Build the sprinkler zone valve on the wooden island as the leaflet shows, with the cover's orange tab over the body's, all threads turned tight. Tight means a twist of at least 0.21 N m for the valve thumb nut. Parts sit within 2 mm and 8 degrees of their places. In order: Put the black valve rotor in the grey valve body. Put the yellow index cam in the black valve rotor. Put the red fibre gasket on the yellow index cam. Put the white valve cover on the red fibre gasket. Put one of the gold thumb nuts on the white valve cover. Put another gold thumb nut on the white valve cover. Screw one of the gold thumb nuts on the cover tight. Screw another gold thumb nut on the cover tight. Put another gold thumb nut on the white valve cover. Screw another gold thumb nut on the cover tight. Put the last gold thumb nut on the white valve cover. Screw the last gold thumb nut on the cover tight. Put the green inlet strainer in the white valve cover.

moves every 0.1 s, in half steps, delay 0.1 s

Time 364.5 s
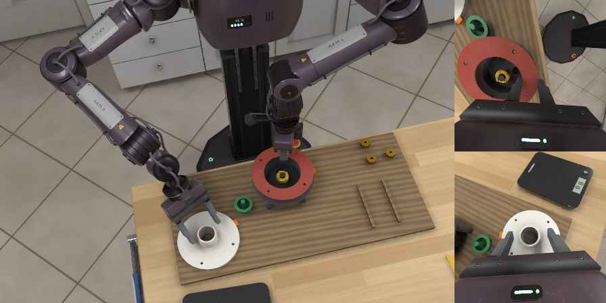C558 R461821395539580454423500436072e380749477 L515815448500600500514500599033e579717473

L502508502
L500506502
hold
hold
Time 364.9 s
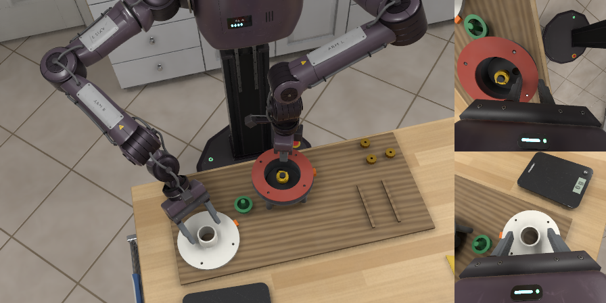C558 R461821395539580454423500436072e380749477 L515816448500600500514500599033e579718472

R504504501 L503502504
R506512501 L503506504
R508520503 L502510502
R507524503498500500500 L500512502
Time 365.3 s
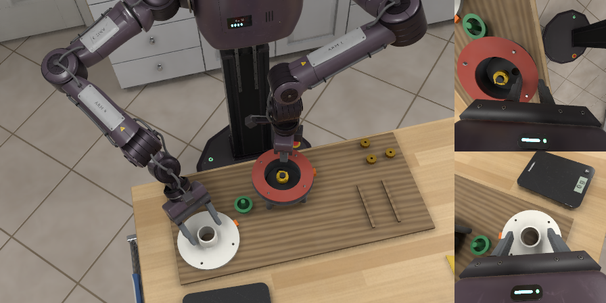C558 R462823395539580454423500436072e380749476 L515817448500600500514500599033e579718472

R505526503 L500510502
R500524502 L501506504
R500520502
R503514504 L503500504
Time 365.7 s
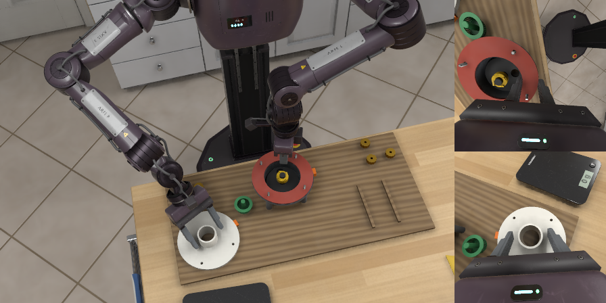C558 R462829395539580454423500436072e381751476 L515820448500600500514500599033e578720472

R503506504
hold
hold
R500498502500500500460 L500498502500500500512
R500498502500500500460
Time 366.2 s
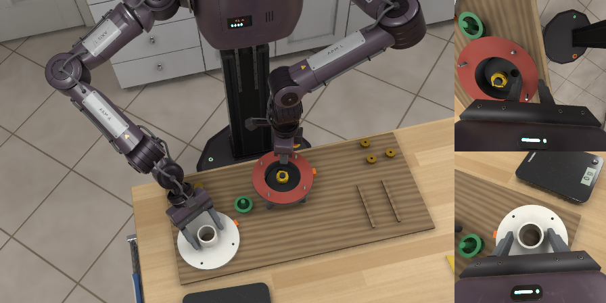C558 R462831395539580453423500436072e381752476 L515820449500600500514500599033e579720472

R502498502500500500460
hold
R503498504500500500460
R501498504500500500460
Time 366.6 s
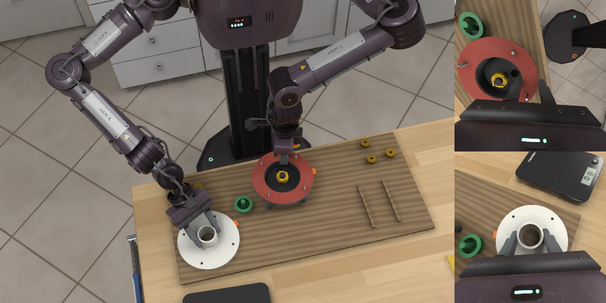C558 R462831395539580454423500436049e381752476 L515820448500600500514500599045e578720471

R501498504500500500490
R501498504500500500490
R502498502500500500490
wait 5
R501482504 L503486504
